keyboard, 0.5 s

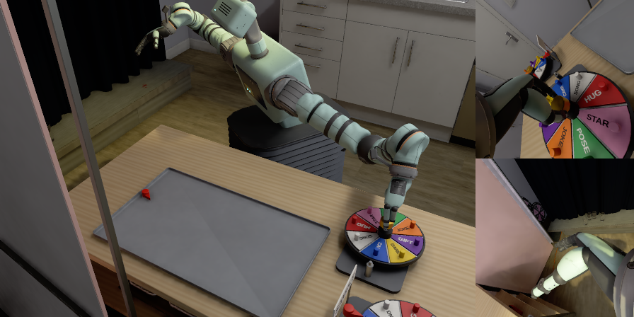R -368 670 1642, -27 42 -87, -84 34 42, 81, tips 13 -10 103, 18 89 104, 3 90 105. L 359 789 805, 0 100 -1, 35 0 94, 16, tips 13 -20 104, 13 -59 105, 5 -37 53. Base. Camera 881, -1 59 81, 100 2 0

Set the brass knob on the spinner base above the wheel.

L> d1 f8 x15
